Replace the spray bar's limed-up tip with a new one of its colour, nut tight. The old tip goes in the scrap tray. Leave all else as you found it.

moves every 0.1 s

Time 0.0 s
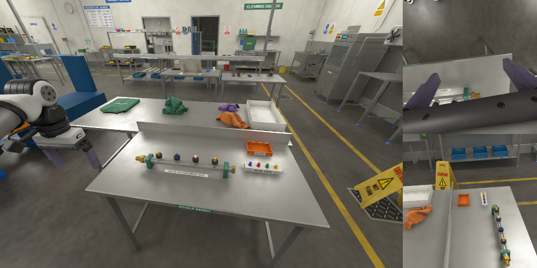C534 R405586335500600500400500506110e419551248

hold
B504498498
B514493495
B529486489
B542480484
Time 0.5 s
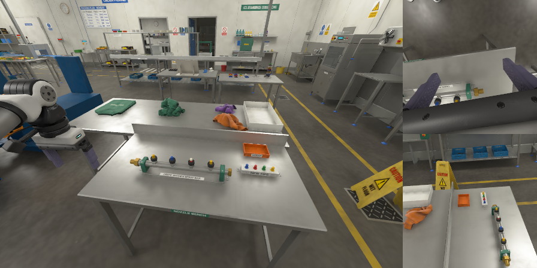C533 R405586335500600500400500506110e418551246

B551475480
B554473479
B553473480
B547476482
B538481486
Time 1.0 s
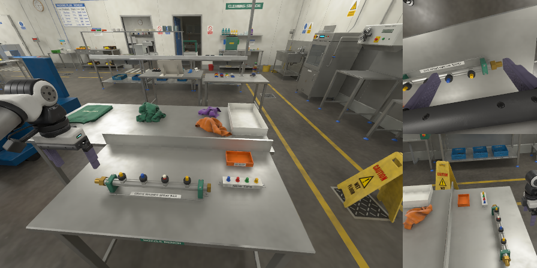C534 R405587335500600500400500506110e417550246

B524488490
B510496496
hold
hold
hold
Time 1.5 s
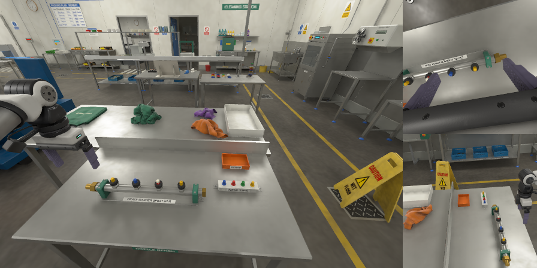C533 R405587335500600500400500506110e419551249

hold
hold
hold
R502502501500508500460
R505504502500516500460
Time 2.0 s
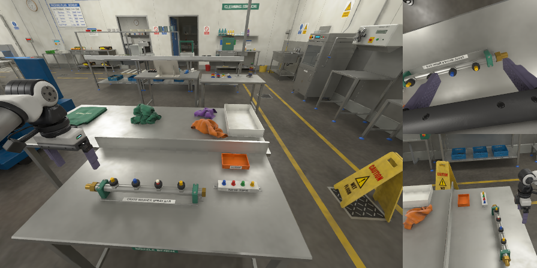C534 R405587336500600500401500513110e419551249

R508506503500520500460
R510507504500520500500
R513509505500520500460
R515510506500520500467
R516511507500520500500
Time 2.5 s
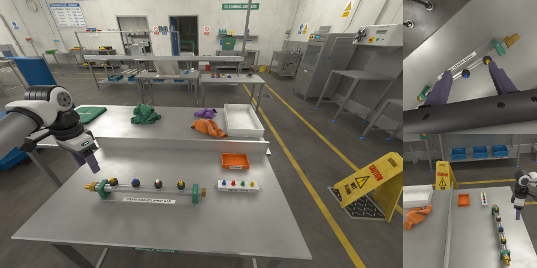C534 R411591338500600500412500547056e418554250

R516511507500520500500
R516512506500520500500e500500503
R516511506500520500500e502495502
R516511506500520500500e501498503
R517511506500520500500
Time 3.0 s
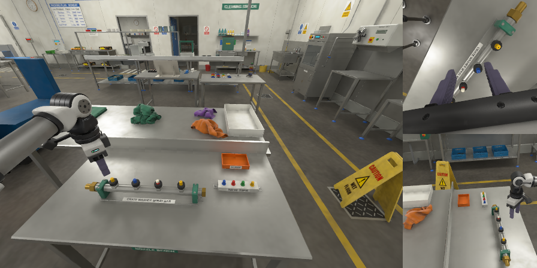C534 R419597341500600500433500575050e418554252

R517512507500520500500
R517512507500520499500
R516512506500520499500
R515511506500520500500
R516511506500520500500
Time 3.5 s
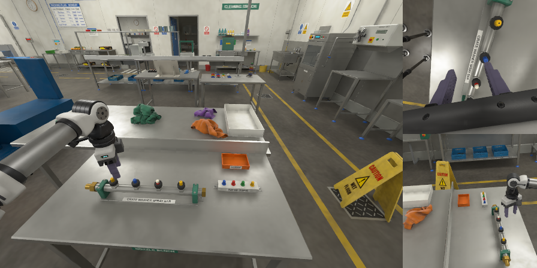C534 R428603344500600500464500593050e417558255

R517512507500520500500
R516512506500520500500
R516512506500520500500
R516511506500520500500
R517511507500520500500
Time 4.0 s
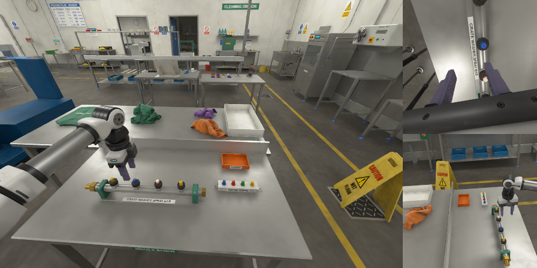C534 R436609348500600500499500600050e417562259

R517511506500520500500
R516512506500520500500
R516512506500520500500
R516511507500520500500
R517511507500520500500
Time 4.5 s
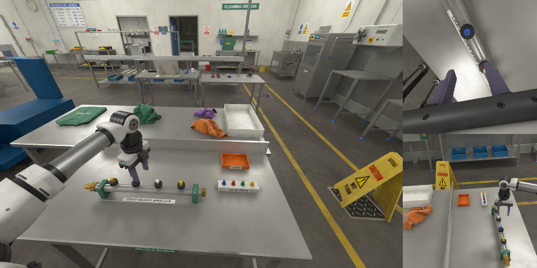C534 R444614351500600500534500594050e417566265

R516512506500520500500
R516512506500520499500
R516511506500520499500e501511510
R514509506500519500500e501510509
R512508505500520500500
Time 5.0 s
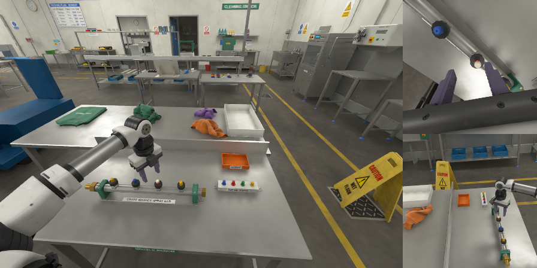C534 R452620354500600500564500577050e418570270

R509506503500520500500
R506505502500519500500
R503503501500512500500
R501501501
hold
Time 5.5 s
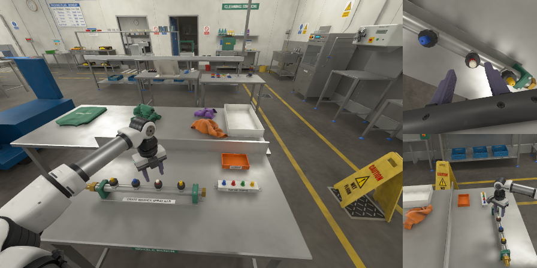C534 R454622355500600500579500561050e418572272

hold
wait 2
R503515500500508500500
R506528501500516500500
R505533501500520500500
R502526501501521500500
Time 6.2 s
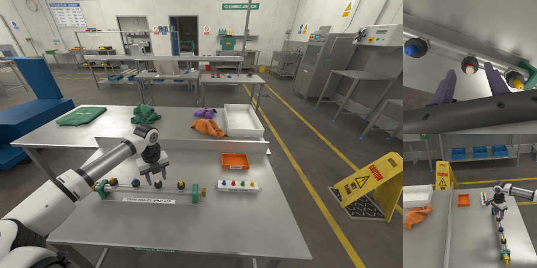C534 R456630355500600500589500547050e418576273

R500517499500521500500
R500510499500519500500
R500504500500512500500
hold
hold
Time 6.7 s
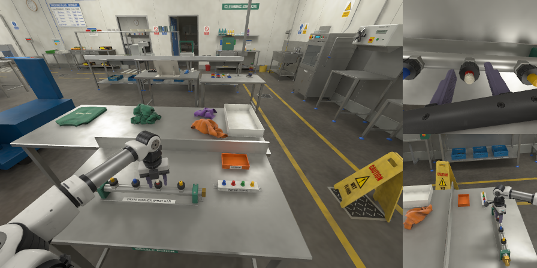C534 R456635355500600500597500522050e418579273

R500500500500500500460
R500500500500500500460
R500500500500500500460
R500500500500500500460
R500500500500500500469
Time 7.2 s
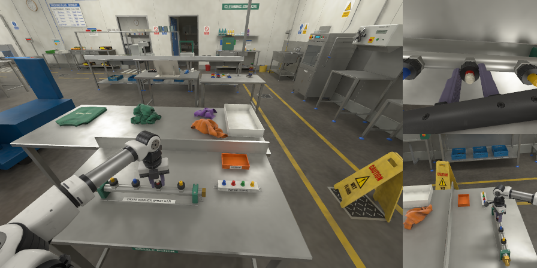C534 R456635355500600500598500522030e418579273

hold
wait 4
R500500500500480500500
R500500500500460500500
R500499500500449500500e500500500
R500499500500449500500
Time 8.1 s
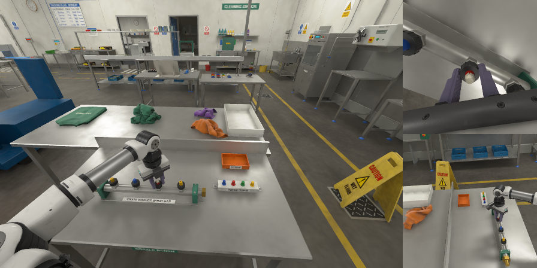C534 R456635355500600500573500568030e418578273

R500499500500448500500
R500499500500448500500
R500499500500448500500e500499500
R500499500500449500500
R500499500500449500500
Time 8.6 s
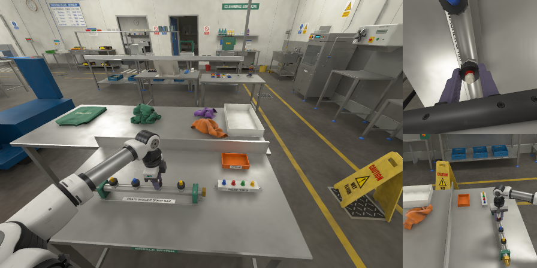C534 R456635355500600500492500600030e418578273

R500499500500448501500e500498500
R500499500500448501500
R500499500500452500500
R500499500500469500500
R500499500500487500500
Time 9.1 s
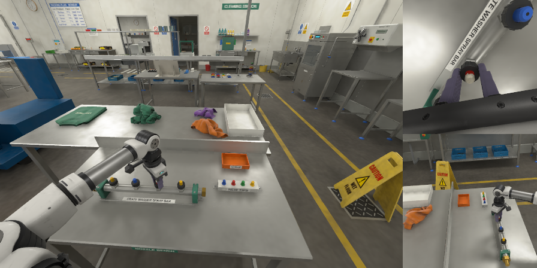C534 R456635355500600500428500569030e418577273

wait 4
R500498499
hold
hold
R500498499500500500510
R500498499500500500509
hold
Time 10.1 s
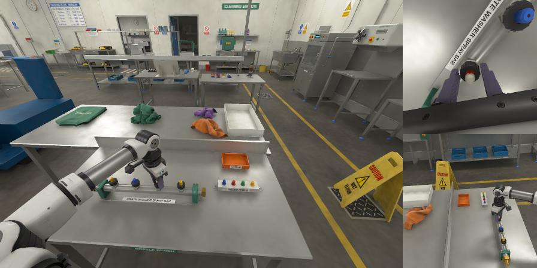C534 R456634355500600500427500568040e418577272

hold
R500500500500512500500
R500500500500532500500
R500500500500548500500
R500501500500555500500
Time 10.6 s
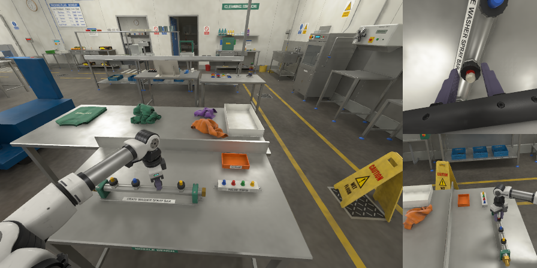C534 R456634355500600500466500594039e418577272

R500501500500556500500e500506501
R500500500500556500500
R500500500500556500500
R500500500500556500500
R500500500500555500500
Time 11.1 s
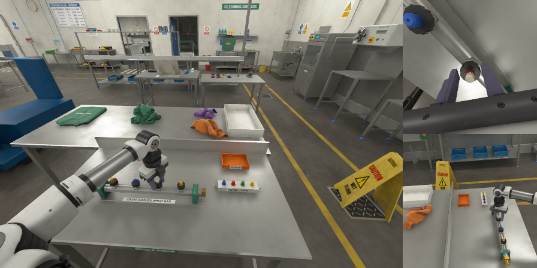C534 R456635355500600500559500581039e418579273

R500500500500555500500
R500500500500556500500
R500500500500556500500e500503500
R500500500500556500500
R500500500500555500500
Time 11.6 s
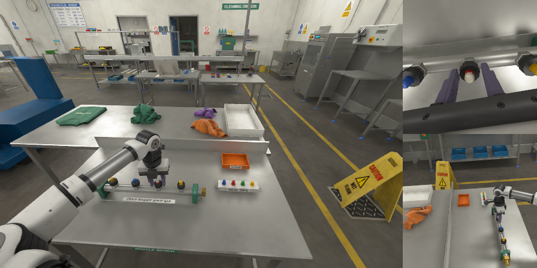C534 R456635355500600500600500496039e418579273

R500500500500555500500
R500500500500556500500
R500500500500556500500
R500500500500556500500e500506501
R500500500499555500500
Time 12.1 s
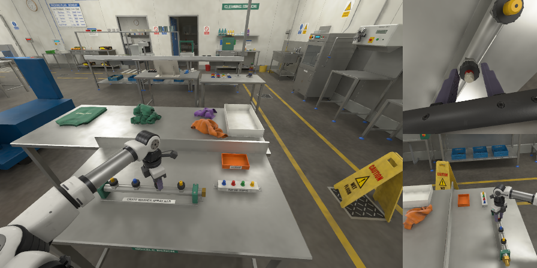C534 R456635355500600501553501415039e418581272

R500501500499555500500
R500501500500556500500
R500500500500556499500
R500500500500556500500
R500500500500555500500
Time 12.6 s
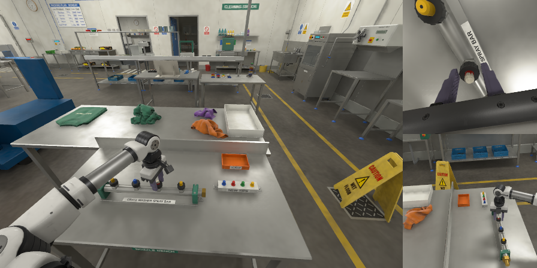C534 R456636355500600500460500408039e418581272

R500500500500556500500e500504501
R500500500499556500500
R500501500500556500500
R500500500500555500500
R500500500500555500500
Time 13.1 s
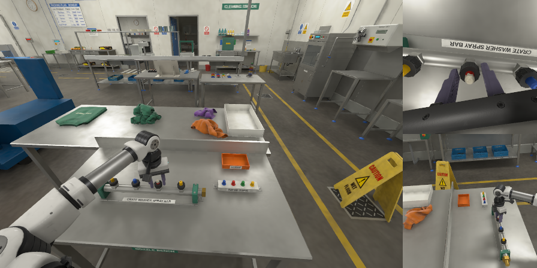C534 R456635355500600500402500481039e418581272

R500500500500556500500
R500500500500544500500
R500500500500523500500
R500500500500507500500
hold
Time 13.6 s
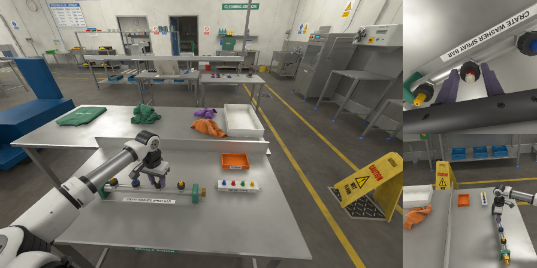C534 R456635355500600500405500531039e418581273

R500500500500500500461
hold
hold
hold
hold
hold
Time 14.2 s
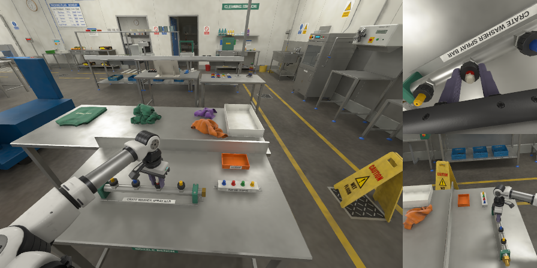C534 R456635355500600500405500531031e418581272

R500500500500487500500
R500500500500465500500
R500500500500449500500e500502501
R500500500500443500500
R500500500500441500500
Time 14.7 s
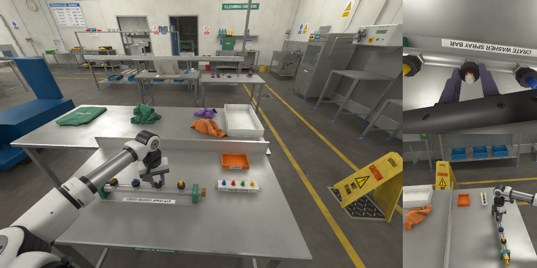C534 R456635355500600500408500462031e418581273

R500500500500441500500
R500500500500441500500
R500500500500441500500e500502501
R500500500500441500500
R500499500500441500500
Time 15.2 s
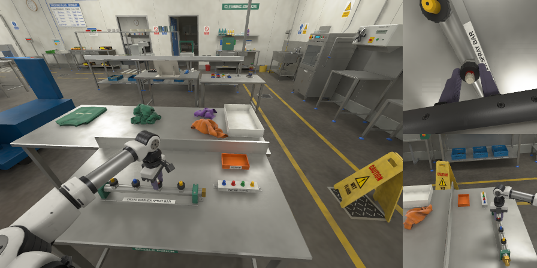C534 R456635355500600500485500401031e418581273

R500499499500441500500
R500499499500441500500
R500499499500441500500
R500499499500441500500
R500499499500441500500e500501500
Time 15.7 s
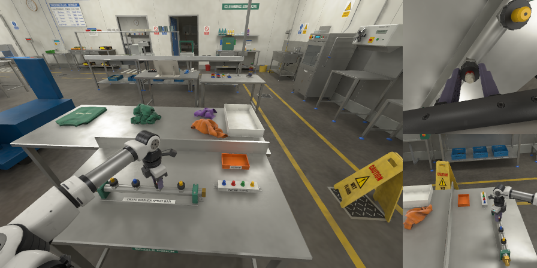C534 R456635355500600500577500436031e418580272

R500499499500441500500
R500499499500441500500
R500499499500441500500
R500499499500441500500
R500499499500441500500
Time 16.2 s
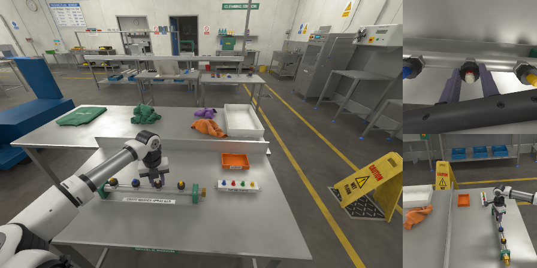C534 R456635355500600500594500533031e418579273

R500499499500441500500
R500499499500441500500e500501500
R500499499500441500500
R500499499500441500500
R500499499500441500500
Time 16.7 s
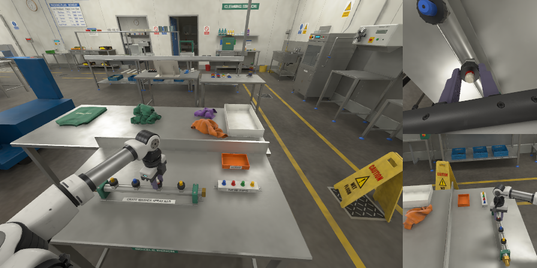C534 R456635355500600500520500598031e418578273

R500499499501441500500
R501499499500441500500
R501499500500441500500e500499500
R500499500500454500500
R500499500500476500500
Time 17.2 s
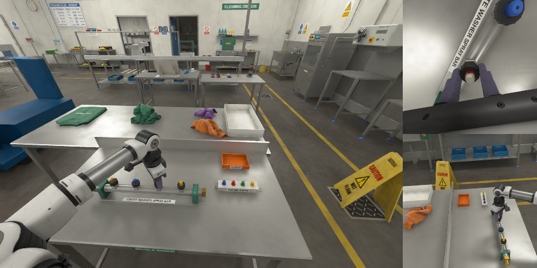C534 R456635355500600500435500576031e418577272

hold
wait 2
R500499500500500500510
R500499500500500500508
hold
hold
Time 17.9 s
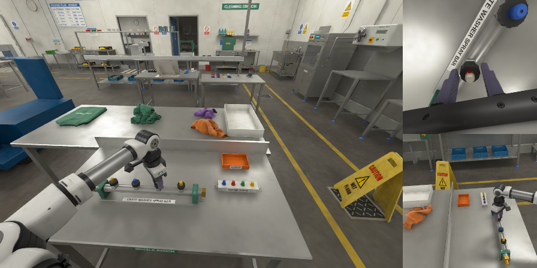C534 R456635355500600500433500574039e418577272

hold
hold
R500500500500512500500
R500500500500534500500
R500500500500551500500
R500500500500558500500
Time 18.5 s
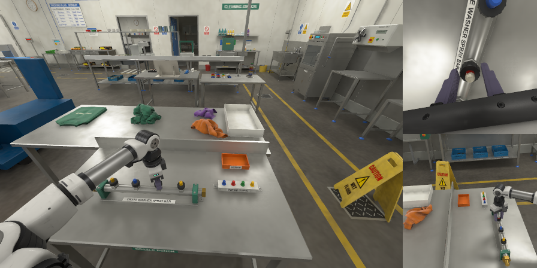C534 R456634355500600500467500594039e418577273

R500500500500559500500
R500500500500559500500e500504500
R500500500500559500500
R500501500500559500500
R500500500500558500500
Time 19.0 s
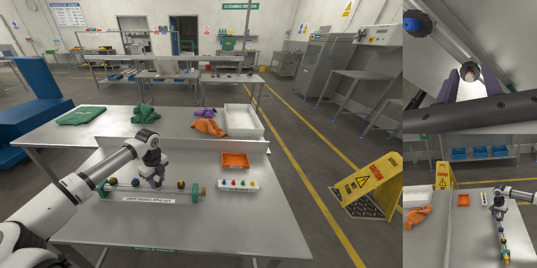C534 R456633355500600500564500577039e418577273

R500500499500558500500
R500500500500559500500
R500500500500559500500
R501500500500559500500
R500500500500559500500e500506501
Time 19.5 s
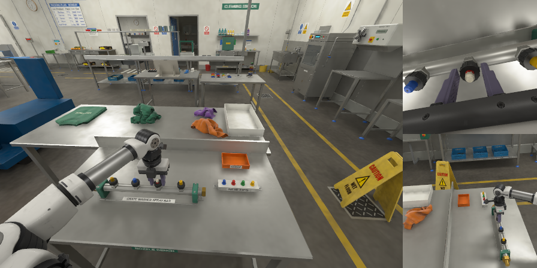C534 R456634355500600500599500485039e418578272

R500500500499559500500
R500501500499559500500
R500502500500559500500
R500500500500558499500
R500499500500558499500
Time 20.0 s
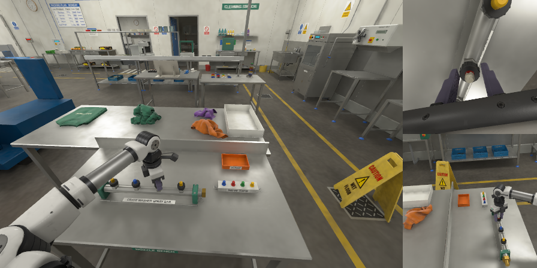C534 R456636355500600500538500408039e418581272

R500500500500559500500e500503500
R500500500500559500500
R500500500500559500500
R500499500500559500500
R500501500500559500500
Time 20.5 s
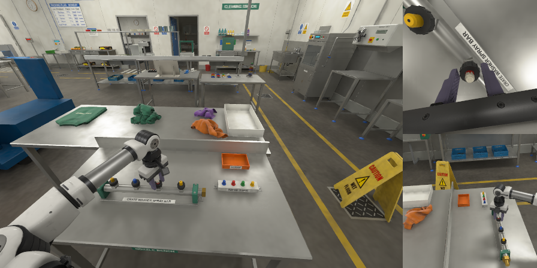C534 R456634355500600500441500419039e418581272

R500501500500559500500
R500501500500559500500e500503501
R500500500500559500500
R500500500500558500500
R500500500500546500500
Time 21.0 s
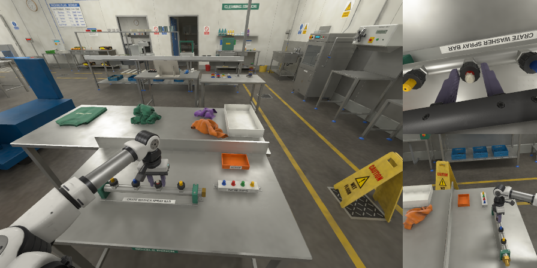C534 R456635355500600500400500509039e418581273

R500500500500525500500
hold
hold
R500500500500499501461
hold
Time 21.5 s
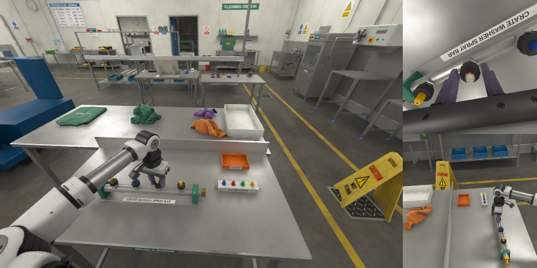C534 R456635355500600500405500530039e418581273

R500500500500500500500
hold
hold
hold
R500500500500488500500
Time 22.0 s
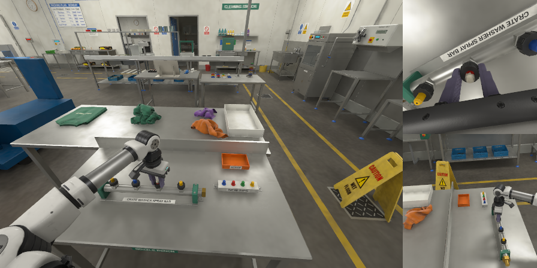C534 R456635355500600500405500531030e418581273

R500500500500466500500
R500500500500448500500e500502501
R500500500500442500500
R500500500500441500500
R500500500500441500500
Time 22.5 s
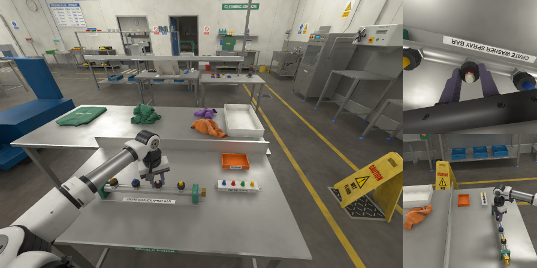C534 R456635355500600500412500452030e418581273

R500500500500441500500
R500500500500441500500
R500500500500441500500e500500500
R500499499500441500500
R500499499500441500500
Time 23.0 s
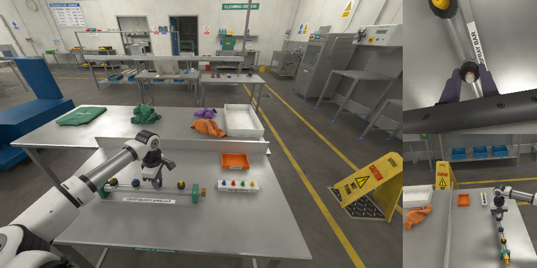C534 R456635355500600500496500400030e418580273

R500499499500441500500e500501500
R500499499500441500500
R500499499500441500500
R500499499500441500500
R500499499500442500500
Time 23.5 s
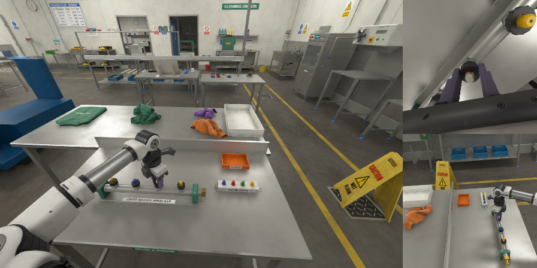C534 R456635355500600500584500445030e418580272

R500499499500442500500
R500499499500441500500e500500500
R500499499500441500500
R500499499500441500500
R500499499499441500500
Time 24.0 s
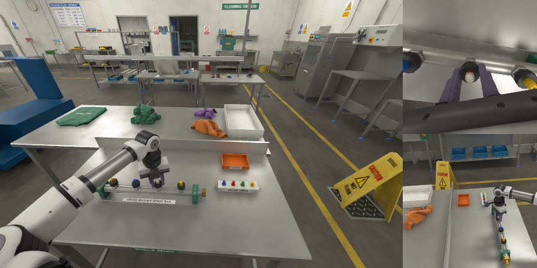C534 R456635355500600501590499543030e418580272

R500499499499441500500
R500499499499441500500
R500499499500441500500e501499502
R500499499500441500500
R500499499500441500500
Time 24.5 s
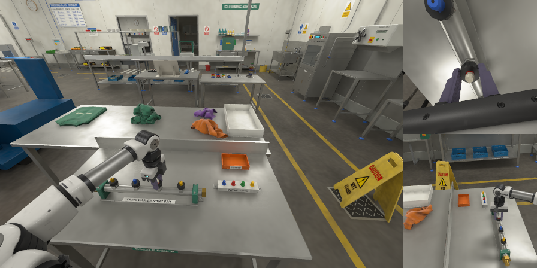C534 R456635355500600501510499600030e418578272

R500499499499441500500
R500499499499441500500
R500499499500454500500
R500499499500475500500
hold
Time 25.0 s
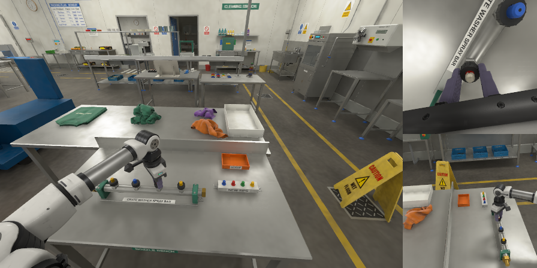C534 R456635355500600501433500575030e418577272

hold
hold
R500499500500501500510
R500499500500501500509
hold
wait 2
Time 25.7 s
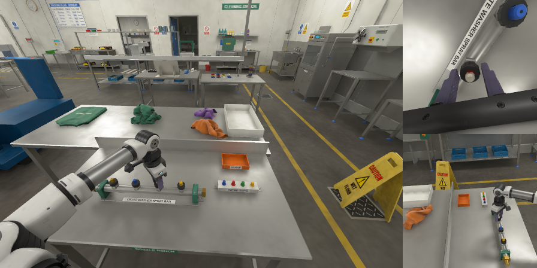C534 R456634355500600500433500574039e418576272

hold
R500500500500512500500
R500500500500533500500e500504500
R500500500500549500500
R500500500500556500500
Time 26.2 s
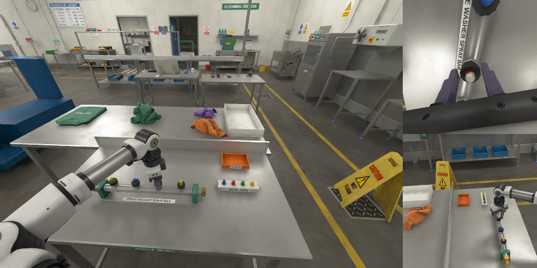C534 R456634355500600500475500597039e418577272

R500500500500557500500
R500500500500557500500
R500500500500556500500
R500500500500557500500e500506501
R500500500500557500500
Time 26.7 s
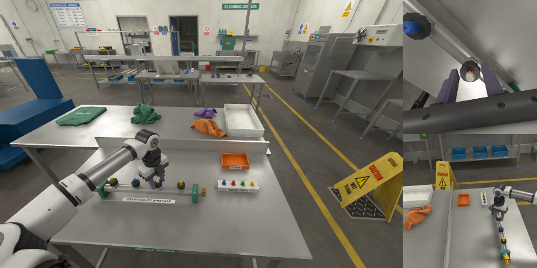C534 R456634355500600500568500574039e418579272

R500501500500557500500
R500501500500556500500
R500500500500557500500
R500500500500557500500
R500500500500557500500
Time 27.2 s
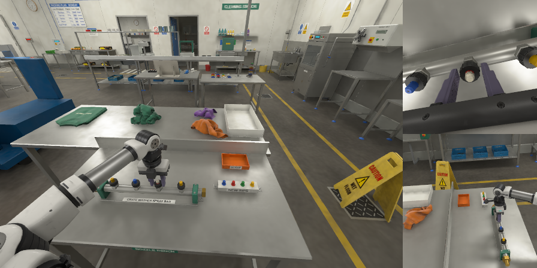C534 R456635355500600500599500484039e418579273

R500500500500557500500
R500500500500557500500e500504500
R500500500500556500500
R500500500500556500500
R500500500500557500500
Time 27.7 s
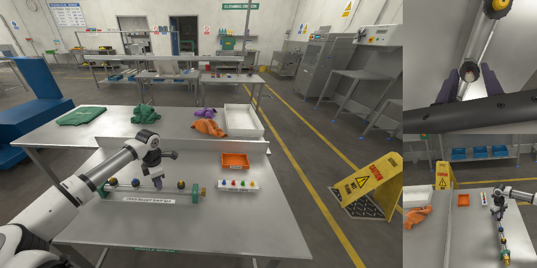C534 R456634355500600500541500409039e418580273

R500500500500557500500
R500500500499557500500
R500500500499557500500
R500501500500557500500
R500501500500557500500e499506499
